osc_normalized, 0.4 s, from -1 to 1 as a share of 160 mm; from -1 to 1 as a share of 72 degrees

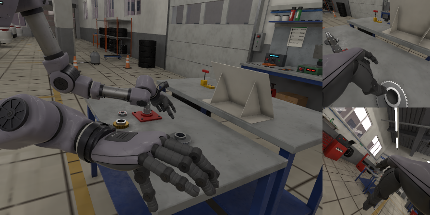R 537 -239 259, 66 -27 -70, 68 -19 71, 96, tips 15 -12 123, 26 105 124, 5 106 125, -16 106 122, -40 102 103. L 556 459 111, 60 -10 -79, -6 -99 8, 48, tips 15 -3 124, 24 -90 126, 5 -44 74, -11 -40 66, -27 -37 59. Base. Camera 501 -492 484, 0 94 -34, 100 3 7

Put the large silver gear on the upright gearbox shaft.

[0.000, 0.000, 0.000, 0.000, 0.000, 0.000, -1.00, 0.000, 0.000, 0.000, 0.000, 0.000, 0.000, 0.000, 0.000, 0.000, 0.000, 0.000, 0.000, 0.000, 0.000, 0.000, 0.002, -0.041, -0.041, 0.000, 0.000, 0.007, -0.08, 0.000, 0.000, 0.000, 0.000, 0.000, 0.000, 0.000, 0.000, 0.000, 0.000, 0.000, 0.000, 0.000, 0.000, 0.000, 0.000, 0.000, 0.000]
